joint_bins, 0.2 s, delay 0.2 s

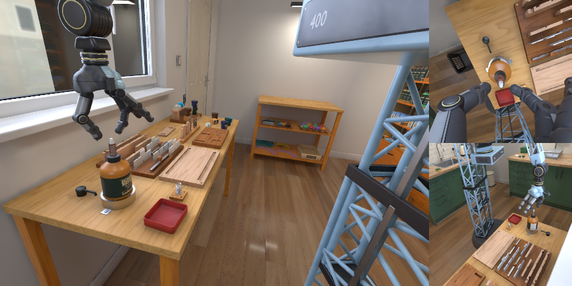R joints 40 51 10 108 -26 24 120, 577 -345 251, -3 -3 -100, -64 -77 4, 38, tips 0 -32 176, 30 124 157, 0 30 178, -30 124 157. Torso joints 817. Camera 319 220 454, -9 -92 -38, -100 7 7

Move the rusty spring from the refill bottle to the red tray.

128 128 128 128 127 128 129 64 128 128 128 128 128 128 128 128 128 128 128 128 128
